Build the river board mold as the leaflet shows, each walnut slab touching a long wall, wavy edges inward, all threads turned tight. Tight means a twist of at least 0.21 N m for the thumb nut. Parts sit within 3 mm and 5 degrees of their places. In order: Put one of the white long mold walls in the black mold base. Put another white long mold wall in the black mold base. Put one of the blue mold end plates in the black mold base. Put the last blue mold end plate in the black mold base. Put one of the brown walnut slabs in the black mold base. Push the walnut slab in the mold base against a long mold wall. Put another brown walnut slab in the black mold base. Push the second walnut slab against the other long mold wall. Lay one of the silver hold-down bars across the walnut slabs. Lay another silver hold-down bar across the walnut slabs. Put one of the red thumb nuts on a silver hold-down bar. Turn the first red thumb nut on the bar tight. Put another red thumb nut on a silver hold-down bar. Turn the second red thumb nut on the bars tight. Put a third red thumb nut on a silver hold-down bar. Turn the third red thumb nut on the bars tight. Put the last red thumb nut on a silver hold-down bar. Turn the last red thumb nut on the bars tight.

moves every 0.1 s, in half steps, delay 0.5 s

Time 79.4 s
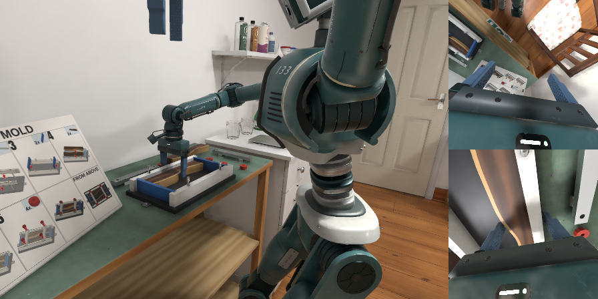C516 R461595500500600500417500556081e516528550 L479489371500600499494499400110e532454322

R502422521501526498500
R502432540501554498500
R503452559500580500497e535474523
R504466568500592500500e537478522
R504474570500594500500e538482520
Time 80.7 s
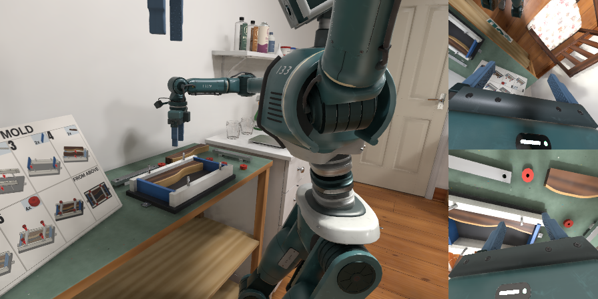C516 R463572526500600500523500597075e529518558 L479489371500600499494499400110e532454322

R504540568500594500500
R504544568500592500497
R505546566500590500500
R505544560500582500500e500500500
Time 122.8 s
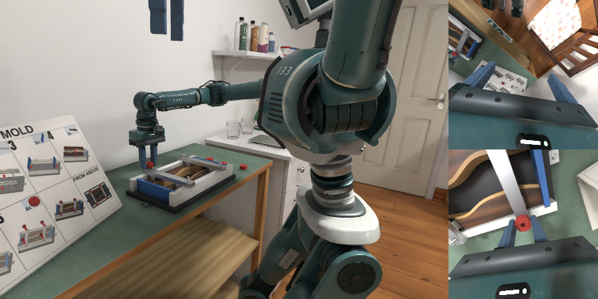C516 R443583484501600500421501439031e498526534 L479489372500600499494499400110e532455322

R495508496500612500500
R495508496499612502500e501506498
R495508496499612502500
R495508496499614502500
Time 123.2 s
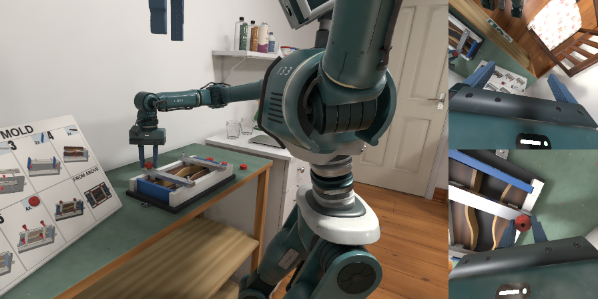C516 R443583484501600500402501519031e498528534 L479489372500600499494499400110e532455322

R494508498499614502500
R494508498499612502500
R494508498502612501500
R494508498502612501500
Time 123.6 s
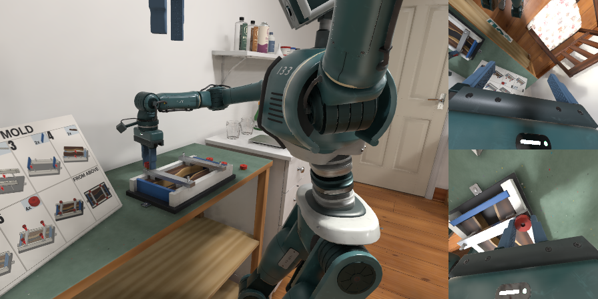C516 R444583484501600500440500580031e498529534 L479489371500600499494499400110e532455322

R494508498499612502500
R494508498499612502500
R494508500500614500500
R494506500500614500500
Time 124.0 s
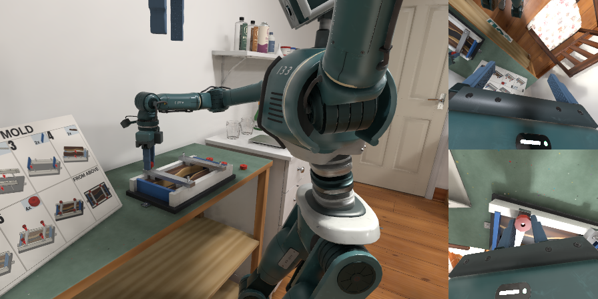C516 R444583483500600500530500595031e499532533 L479489371500600499494499400110e532455322

R496506501502612501500
R496506499502604501500
R496506499500566500500
R496506499500524500500
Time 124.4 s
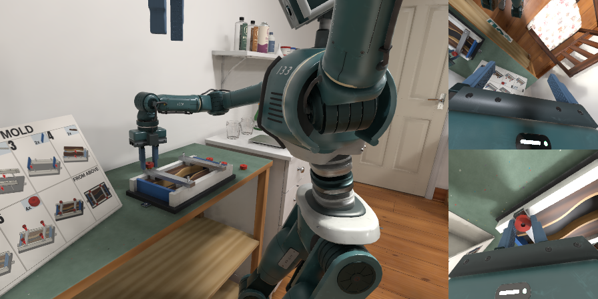C516 R443583483501600500591499541031e499535532 L479489371500600499494499400110e532455322

hold
hold
R498502499
hold
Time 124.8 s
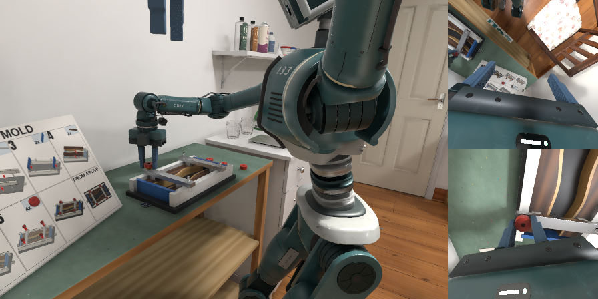C516 R443583483501600501594500465031e499538531 L479489371500600499494499400110e532455322

hold
hold
R500500500
hold
hold
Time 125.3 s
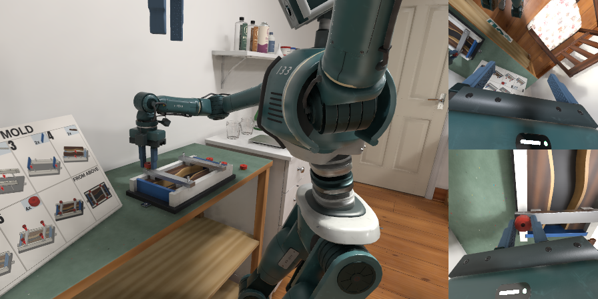C516 R443583483501600501592500461031e499538531 L478489371500600499494499400110e532455322

hold
R498504499500496500511
R498506499500488500500
R498504499500452500500
R498500501500414500500
R499498502500398500500
R501498502498392499500
R500498500498388499500
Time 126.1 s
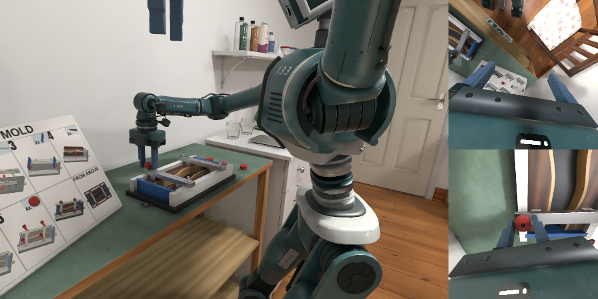C516 R443584483501600501594500465042e499538531 L479489371500600499494499400110e532455322

R500500500500388500500
R500500500500388500500
R500500500500388500500
R500500500500388500500
